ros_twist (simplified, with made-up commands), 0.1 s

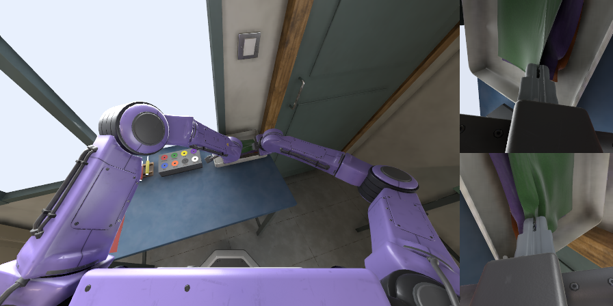R 642 -138 40, 54 14 -83, 80 21 56, 2. L 597 26 39, 54 14 -83, -80 -21 -55, 2. Base. Head 0 52. Camera 125 0 652, 62 0 -79, 0 -100 0

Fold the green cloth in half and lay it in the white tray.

right_twist: {linear: {x: -0.012, y: -0.004, z: 0.000}, angular: {x: 0.00, y: -0.04, z: 0.00}}
right_gripper: {position: 0.001}
left_twist: {linear: {x: -0.015, y: -0.004, z: -0.001}, angular: {x: 0.04, y: -0.05, z: 0.00}}
left_gripper: {position: 0.001}
cmd_vel: {linear: {x: 0.000, y: 0.000}, angular: {z: 0.00}}
head: {pan: 0.00, tilt: 0.00}
